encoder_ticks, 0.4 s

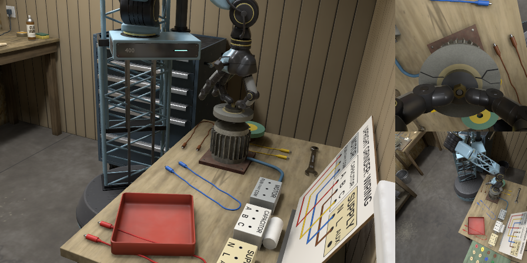R joints 25 49 61 112 -55 55 -142, 631 206 189, 0 0 -100, -89 -45 0, 14, tips 0 -22 157, 30 112 167, 0 15 158, -30 111 167. Torso joints 564. Base. Camera 1642 -235 575, -87 28 -40, 28 96 7
2330,2610,2746,3321,1423,2669,434,14,0,-22,157,30,112,167,0,15,158,-30,111,167,564,0,0,2048

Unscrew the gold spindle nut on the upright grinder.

2327,2608,2741,3321,1427,2666,454,26,0,-26,158,30,122,158,0,23,159,-30,122,159,564,0,0,2048
